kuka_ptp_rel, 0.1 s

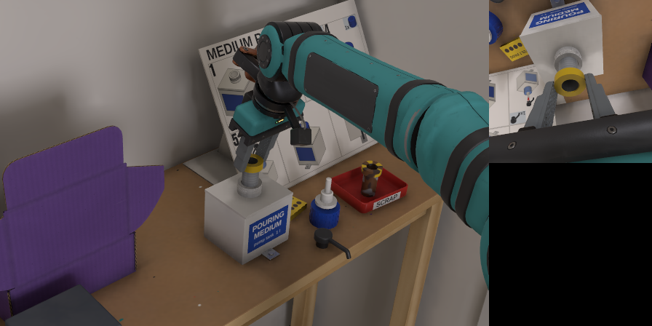R joints 31 -1 102 7 64 -23, 626 -306 965, 29 -5 -95, 17 99 0, 37. Camera 19 561 1639, 49 -68 -54, -79 -61 5

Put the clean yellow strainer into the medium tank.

PTP_REL {A1 0.04, A2 0.17, A3 0.64, A4 0.07, A5 -0.80, A6 -0.16}
GRIP(27.5)
